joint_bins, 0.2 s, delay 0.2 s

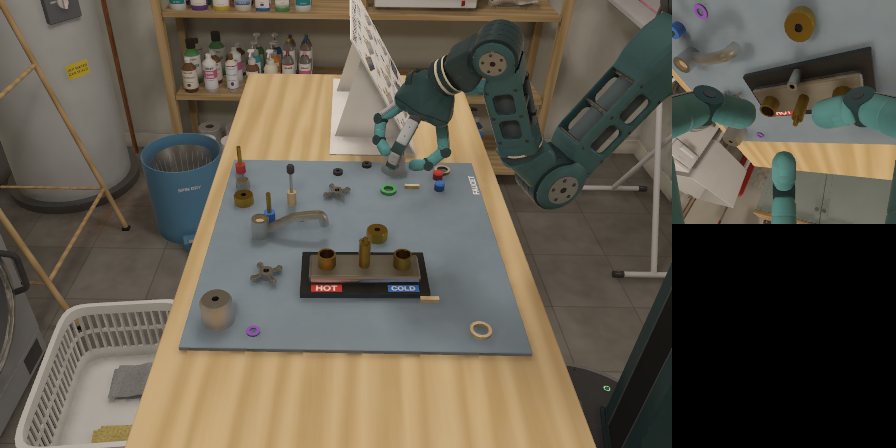R joints -28 28 129 -36 -111 -134, 499 158 172, 32 22 -92, -78 62 -13, 43, tips 0 -30 136, 26 15 136, -26 15 136. Torso joints 699. Base. Camera 390 1001 680, 19 -78 -60, -97 -25 1

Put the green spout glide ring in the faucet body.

142 124 111 127 134 129 75 128 128 128 128 128 128 128 128 128 128 128 128 128
